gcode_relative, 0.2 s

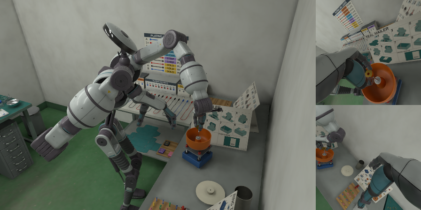R 348 -580 573, 1 0 -100, 100 0 1, 119, tips 21 -14 152, 30 130 154, 6 130 155. L 569 -176 278, 1 0 -100, 22 -98 0, 23, tips 22 -35 153, 34 -79 154, 8 -78 154. Base. Camera 460 -1360 1127, -11 86 -51, 99 11 -3

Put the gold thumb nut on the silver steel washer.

T2 G91 G1 X0.1 Y-0.7 Z-0.6 A-0.2 B-0.1 C-7.3 S7.9
T2 M100 (index) -0.3 1.0 0.0
T2 M100 (middle) 1.1 -1.1 0.8
